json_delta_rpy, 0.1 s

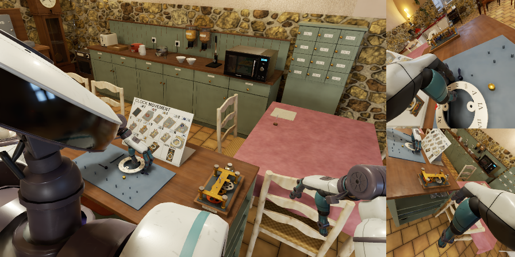R 495 -456 251, 0 0 -100, 87 50 -1, 119, tips 21 -14 152, 30 130 154, 6 130 155. L 753 289 35, 1 -7 -100, -6 100 -7, 33, tips 22 -31 154, 34 -84 155, 9 -85 155. Base. Camera -108 -245 837, 83 25 -50, 30 -95 3

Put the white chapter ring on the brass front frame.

{"left": {"position": {"x": 0.3, "y": 0.2, "z": -1.3}}}
